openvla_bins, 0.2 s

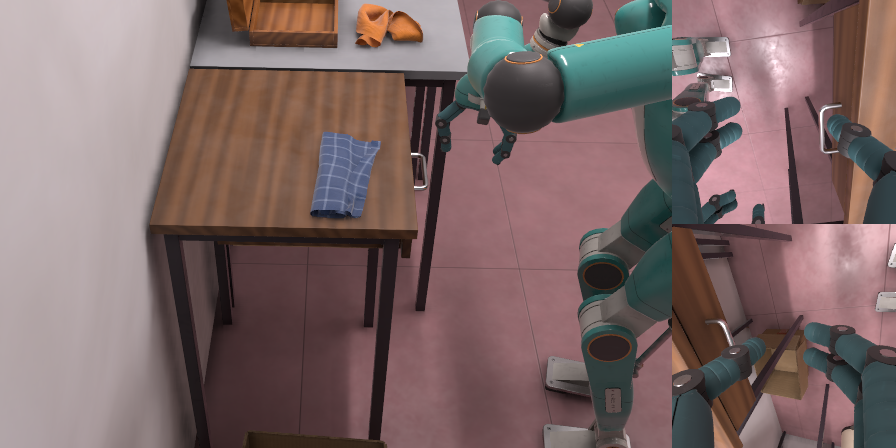R 314 -204 1562, -35 69 63, 93 36 13, 30, tips 0 -24 145, 12 24 146, -12 23 146. L 231 -128 1411, -5 72 69, -98 -16 11, 70, tips 0 44 145, 12 -43 147, -12 -42 147. Base. Camera 1693, 2 -73 -68

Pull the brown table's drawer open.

114 140 132 129 92 144 69 128 128 128 128 128 128 128 128 128 96 126 116 128 122 120 158 128 128 128 128 128 128 128 128 128 128 128 128
